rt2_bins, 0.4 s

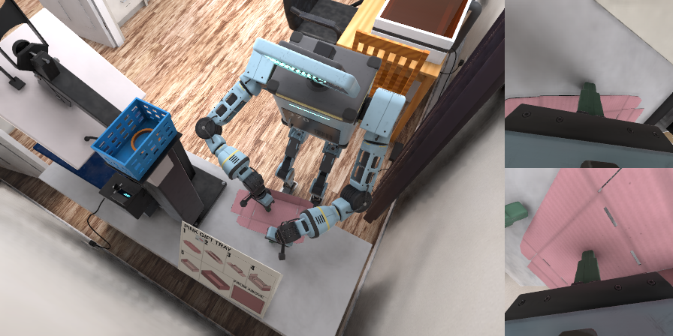R 433 -31 775, 7 37 -93, -24 -90 -37, 0. L 555 53 774, 7 -34 -94, 19 -92 35, 0. Base. Camera 882 226 2178, -38 -27 -88, -49 87 -6

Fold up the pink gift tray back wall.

0 129 128 128 128 128 128 255 122 129 130 127 126 128 255 128 128 128
